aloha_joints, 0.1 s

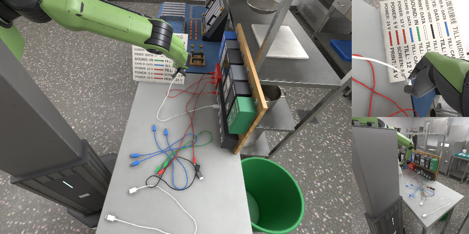R joints -42 67 61 14 35, 249 -685 938, 9 -48 -87, 96 26 -4, 4, tips 15 34 124, 16 61 125, 7 45 62, -10 43 56. Torso joints 900. Base. Camera -542 -356 1628, 57 -21 -79, -32 -95 2
[-0.734, 1.166, 1.070, 0.252, 0.619, 0.04, 0.015, 0.034, 0.124, 0.016, 0.061, 0.125, 0.007, 0.045, 0.062, -0.010, 0.043, 0.056, 0.900, 0.000, 0.000, 0.000]

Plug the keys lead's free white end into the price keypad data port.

[-0.758, 1.192, 1.080, 0.127, 0.727, 0.00, 0.017, 0.046, 0.121, 0.017, 0.049, 0.122, 0.007, 0.045, 0.062, -0.010, 0.043, 0.056, 0.900, 0.000, 0.000, 0.000]
